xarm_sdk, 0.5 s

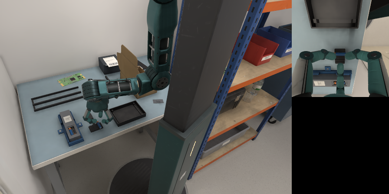R 229 154 861, 0 0 -100, -68 73 0, 27, tips 0 -21 137, 19 11 137, -19 11 137. Base. Camera -324 528 1555, 48 -61 -64, -75 -66 7
arm.set_servo_cartesian([229.3, 153.9, 861.2, -180.0, -0.2, -137.1])
arm.set_gripper_position(155)
arm.move_thumb(0.0, -21.3, 136.8)
arm.move_index(19.1, 11.0, 137.0)
arm.move_middle(-19.0, 11.0, 137.1)
base.move(0.0, 0.0, 0.0)

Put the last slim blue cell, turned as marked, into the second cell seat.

arm.set_servo_cartesian([228.6, 156.1, 847.3, -180.0, -0.1, -137.7])
arm.set_gripper_position(154)
arm.move_thumb(0.0, -21.0, 135.9)
arm.move_index(19.7, 10.9, 137.4)
arm.move_middle(-19.6, 10.9, 137.5)
base.move(-0.2, 0.0, 0.0)
